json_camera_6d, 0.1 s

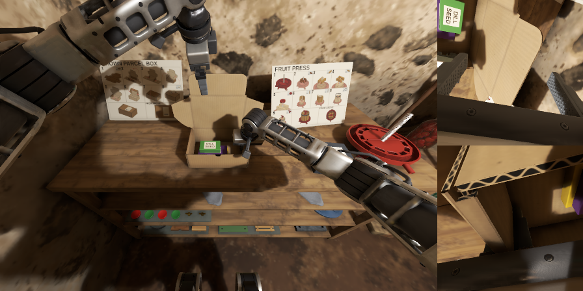R 110 9 638, 0 41 91, -100 0 0, 9. L -48 -214 434, 2 25 97, -11 -96 25, 110. Base. Head 0 45. Camera 1281, 0 -71 -71
{"right": {"position": [0.110, 0.009, 0.638], "rotation": [0.002, 0.911, -0.412, -1.000, 0.001, -0.004], "gripper": 0.009}, "left": {"position": [-0.048, -0.214, 0.434], "rotation": [-0.994, 0.110, -0.011, -0.109, -0.961, 0.254], "gripper": 0.110}, "base": [0.000, 0.000, 0.000], "head": [-0.001, 0.786]}

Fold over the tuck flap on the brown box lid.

{"right": {"position": [0.110, 0.012, 0.640], "rotation": [0.002, 0.905, -0.425, -1.000, 0.001, -0.003], "gripper": 0.004}, "left": {"position": [-0.048, -0.220, 0.463], "rotation": [-1.000, 0.011, 0.000, -0.011, -0.965, 0.263], "gripper": 0.110}, "base": [0.000, 0.000, 0.000], "head": [0.000, 0.785]}
